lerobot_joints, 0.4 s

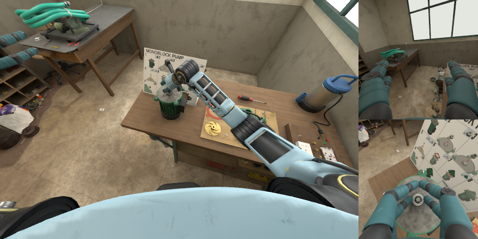R joints 47 9 -44 84 -149 71 -78, 623 19 232, 55 37 -75, 56 -83 0, 0, tips 19 -5 130, 19 8 130, -19 19 131, -19 -20 131. L joints -7 48 47 137 -128 60 -83, 477 426 527, 100 4 -7, 3 -99 -14, 112, tips 19 66 131, 19 -66 131, -19 -66 131, -19 66 131. Torso joints 768. Base. Camera 122 -3 674, 53 -4 -84, -8 -100 0
{"right_j1.pos": 46.9, "right_j2.pos": 9.0, "right_j3.pos": -43.9, "right_j4.pos": 83.7, "right_j5.pos": -149.3, "right_j6.pos": 71.3, "right_j7.pos": -78.5, "right_grip.pos": 0, "right_thumb_x.pos": 18.6, "right_thumb_y.pos": -5.3, "right_thumb_z.pos": 130.2, "right_index_x.pos": 18.6, "right_index_y.pos": 7.8, "right_index_z.pos": 130.2, "right_middle_x.pos": -18.6, "right_middle_y.pos": 18.6, "right_middle_z.pos": 130.9, "right_ring_x.pos": -18.6, "right_ring_y.pos": -19.5, "right_ring_z.pos": 130.8, "left_j1.pos": -7.5, "left_j2.pos": 47.5, "left_j3.pos": 47.3, "left_j4.pos": 137.1, "left_j5.pos": -127.7, "left_j6.pos": 59.7, "left_j7.pos": -82.9, "left_grip.pos": 100, "left_thumb_x.pos": 18.6, "left_thumb_y.pos": 66.1, "left_thumb_z.pos": 131.0, "left_index_x.pos": 18.6, "left_index_y.pos": -66.1, "left_index_z.pos": 131.0, "left_middle_x.pos": -18.6, "left_middle_y.pos": -66.1, "left_middle_z.pos": 131.0, "left_ring_x.pos": -18.6, "left_ring_y.pos": 66.1, "left_ring_z.pos": 131.0, "t1.pos": 768.3, "forward.pos": 0.0, "left.pos": 0.0, "turn_left.pos": 0.0}

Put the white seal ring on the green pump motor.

{"right_j1.pos": 45.2, "right_j2.pos": 8.8, "right_j3.pos": -44.0, "right_j4.pos": 82.7, "right_j5.pos": -150.4, "right_j6.pos": 69.2, "right_j7.pos": -79.1, "right_grip.pos": 0, "right_thumb_x.pos": 18.6, "right_thumb_y.pos": -3.8, "right_thumb_z.pos": 129.8, "right_index_x.pos": 18.6, "right_index_y.pos": 3.9, "right_index_z.pos": 128.7, "right_middle_x.pos": -18.6, "right_middle_y.pos": 13.8, "right_middle_z.pos": 129.4, "right_ring_x.pos": -18.6, "right_ring_y.pos": -14.6, "right_ring_z.pos": 129.2, "left_j1.pos": -7.4, "left_j2.pos": 47.6, "left_j3.pos": 47.3, "left_j4.pos": 137.1, "left_j5.pos": -127.6, "left_j6.pos": 59.7, "left_j7.pos": -82.9, "left_grip.pos": 100, "left_thumb_x.pos": 18.6, "left_thumb_y.pos": 66.1, "left_thumb_z.pos": 131.0, "left_index_x.pos": 18.6, "left_index_y.pos": -66.2, "left_index_z.pos": 131.0, "left_middle_x.pos": -18.6, "left_middle_y.pos": -66.2, "left_middle_z.pos": 131.0, "left_ring_x.pos": -18.6, "left_ring_y.pos": 66.2, "left_ring_z.pos": 131.0, "t1.pos": 768.1, "forward.pos": 0.0, "left.pos": -0.1, "turn_left.pos": 0.0}
